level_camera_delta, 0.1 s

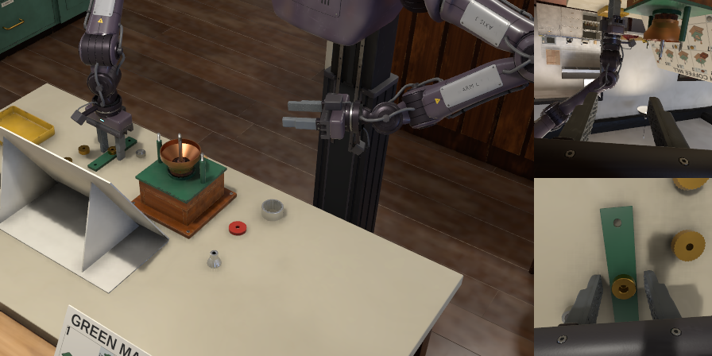R -345 1187 1541, 0 100 0, -83 0 56, 44. L 81 972 1407, -97 12 21, -21 0 -98, 53. Base. Camera 1200, 2 63 77, 100 -3 0

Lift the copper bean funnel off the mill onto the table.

R501474499500503500540 L500500500 B500500500
